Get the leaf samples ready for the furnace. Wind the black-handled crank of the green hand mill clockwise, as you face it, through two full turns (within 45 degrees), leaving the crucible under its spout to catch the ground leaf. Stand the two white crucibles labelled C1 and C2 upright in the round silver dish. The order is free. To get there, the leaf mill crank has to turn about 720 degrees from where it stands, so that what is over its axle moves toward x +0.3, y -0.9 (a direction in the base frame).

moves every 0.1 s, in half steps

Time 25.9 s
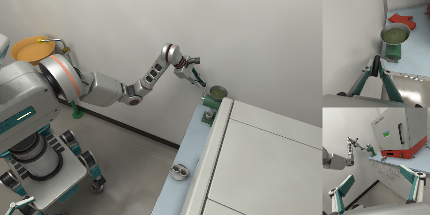C552 R404704288582517554553515416144e285743270 L557703452566575504464537414021e467724447

L450500384
L450530384
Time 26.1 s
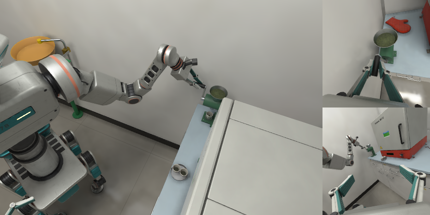C552 R404704288582517554553515416144e285743270 L555700446568573504464538414021e467724448

L456564394
L464588412
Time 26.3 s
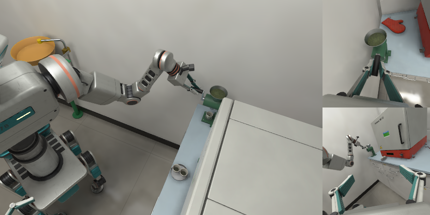C552 R404704288582517554552515416144e284743270 L550702436568573503464537414021e465727447

L472610432
L482622456
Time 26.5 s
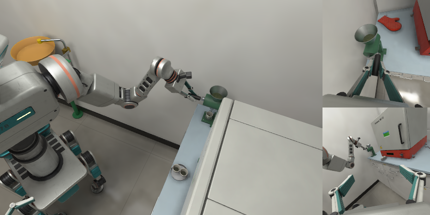C552 R404704288582517555553515416144e285743270 L547709430567574502463536414020e462732443

L494630482
L506628508e422572410
